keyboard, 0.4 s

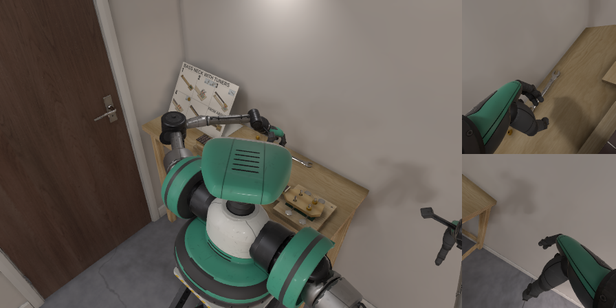R 619 803 514, 1 100 0, 67 0 74, 96, tips 15 -11 123, 24 105 124, 6 105 125, -10 40 66, -21 39 59. L 200 924 1107, 2 100 2, -89 3 -46, 34, tips 15 -22 124, 24 -71 125, 6 -71 125, -10 -40 66, -21 -39 59. Base. Camera 1890, 0 65 76, 100 0 0

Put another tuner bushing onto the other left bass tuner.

L> a29 w82 i1 q31 l5
